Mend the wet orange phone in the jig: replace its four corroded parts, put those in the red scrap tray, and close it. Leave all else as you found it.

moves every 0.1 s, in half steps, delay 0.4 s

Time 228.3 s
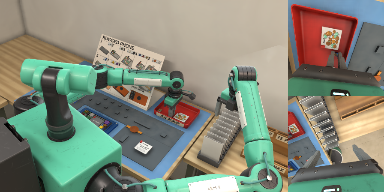C536 R592690472500600500572500430110e590673387 L546744543500600499443499418012e452688543

L498500500500500500515
L498500500500500500506
L498494498502500500494
L496472499e504480501
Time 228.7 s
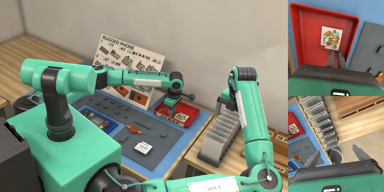C536 R592690472500600500572500430110e590673387 L546745543500600500443500418012e452688543

L488450500500500500500
L461438498
L430442495
L404462497
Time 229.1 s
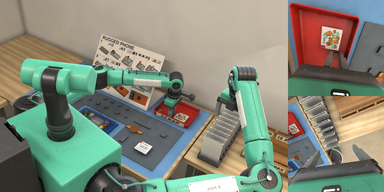C536 R592690472499600499572500430110e590673387 L546744543500600500443500418020e452688543

L390486497500500500503
L385500504
L386500510498500500495e393502527
L388498520e394498521
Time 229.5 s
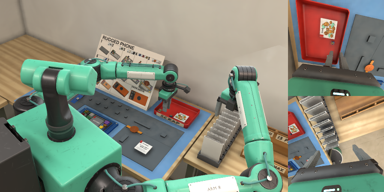C536 R592690472499600500572500430110e590673387 L539734543500600500443500418020e445683547

L389498528e397498514
L392500535e400500508
L395500541e399500502
L396500547e404494497
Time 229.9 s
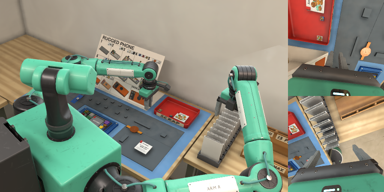C536 R592690472499600500572500430110e590673387 L515732544501600501443501418018e422683555

L398500548
L401498550
L400498548
L400498548
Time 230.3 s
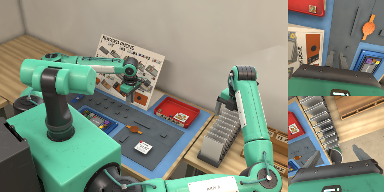C536 R592690472500600500572500430110e590673387 L490732552501600500443501418018e399682557

L401498550
L401498550e423486472
L400498548
L400498548
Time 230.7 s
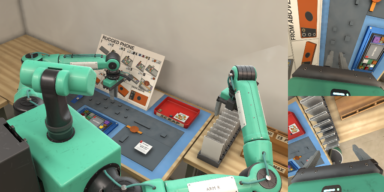C536 R592690472500600499572500430110e590673388 L468732563501600500443501418018e377681553

L400498548
L401496550
L400498548
L402498548
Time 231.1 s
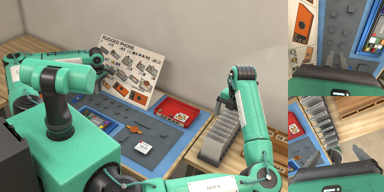C536 R592690472500600499572500430110e590673387 L447732574501600500443500418018e359679547

L402496548
L400498548500500502500
L402498548
L406498547
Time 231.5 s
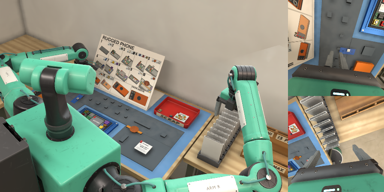C536 R592690472500600499572500430110e590673387 L425732585501600500443500418018e345677539

L414502542
L440514528
L470522513
L488516504
